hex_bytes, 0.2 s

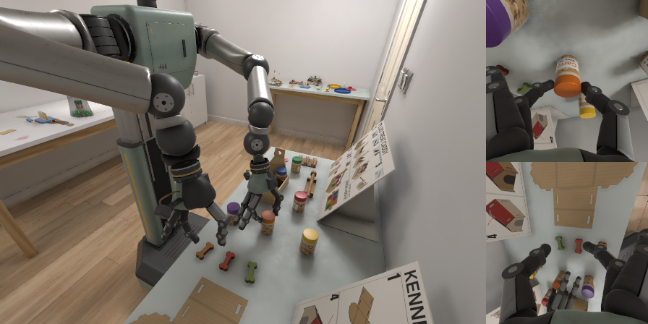R -72 395 329, 23 94 -25, -89 31 32, 52, tips 0 -36 145, 23 103 129, 0 34 146, -23 103 129. L 86 496 504, 18 94 -29, 87 -2 49, 40, tips 0 30 145, 23 -99 132, 0 -27 146, -23 -102 130. Base. Camera 566, 1 51 86, 100 -2 0

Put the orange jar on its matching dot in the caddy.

80080080080080080095D8008008008008008008008008008008008007FF80480480B808819D328007527BF800844837800908783800846839800800800
